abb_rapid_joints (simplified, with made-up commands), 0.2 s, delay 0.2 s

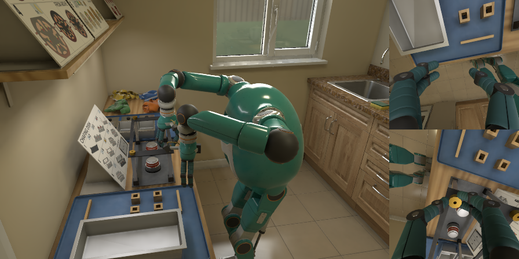R joints 113 23 -72 83 -78 93 -117, 412 91 193, 0 0 -100, 93 36 0, 16, tips 0 -17 145, 12 14 146, -12 18 147. L joints 86 98 -60 122 -72 93 -58, 360 342 199, 0 1 -100, -25 -97 -1, 57, tips 0 38 145, 12 -37 147, -12 -37 147. Torso joints 473. Base. Camera 456 1148 775, -13 -89 -43, -99 15 -1
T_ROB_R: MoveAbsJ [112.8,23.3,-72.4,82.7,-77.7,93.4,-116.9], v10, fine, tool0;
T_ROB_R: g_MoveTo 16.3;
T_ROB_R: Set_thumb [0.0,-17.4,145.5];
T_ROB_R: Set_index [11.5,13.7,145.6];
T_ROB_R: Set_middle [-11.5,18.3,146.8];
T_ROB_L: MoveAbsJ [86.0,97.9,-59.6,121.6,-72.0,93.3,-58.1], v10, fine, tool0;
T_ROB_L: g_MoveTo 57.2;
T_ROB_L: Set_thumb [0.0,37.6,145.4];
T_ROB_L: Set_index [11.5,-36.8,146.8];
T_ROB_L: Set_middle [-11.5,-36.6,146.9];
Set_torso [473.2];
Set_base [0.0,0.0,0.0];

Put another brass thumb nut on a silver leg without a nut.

T_ROB_R: MoveAbsJ [112.4,23.1,-72.7,82.9,-78.1,93.0,-116.8], v10, fine, tool0;
T_ROB_R: g_MoveTo 1.2;
T_ROB_R: Set_thumb [0.0,-9.2,142.6];
T_ROB_R: Set_index [11.5,11.5,144.6];
T_ROB_R: Set_middle [-11.5,9.3,143.8];
T_ROB_L: g_MoveTo 57.6;
T_ROB_L: Set_thumb [0.0,37.8,145.4];
T_ROB_L: Set_index [11.5,-37.6,146.8];
T_ROB_L: Set_middle [-11.5,-37.0,147.0];
